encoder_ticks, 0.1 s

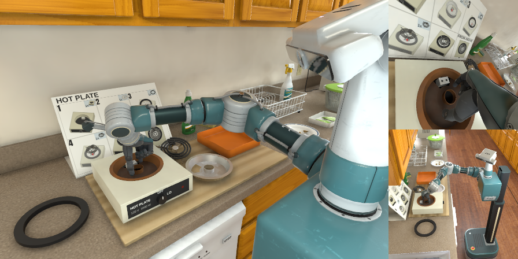R joints 103 2 -95 73 69 -104 111, 610 68 85, 0 0 -100, 69 -72 0, 41, tips 15 8 125, 15 84 126, 6 44 74, -10 41 66, -21 39 60. Torso joints 620. Base. Camera -20 322 493, 72 -57 -40, -62 -79 0
3218,2076,963,2873,2837,859,3312,41,15,8,125,15,84,126,6,44,74,-10,41,66,-21,39,60,620,0,0,2048

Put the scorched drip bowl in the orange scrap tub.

3208,2076,960,2876,2831,864,3318,26,15,18,125,15,73,126,6,44,73,-10,41,66,-21,39,60,621,0,0,2048
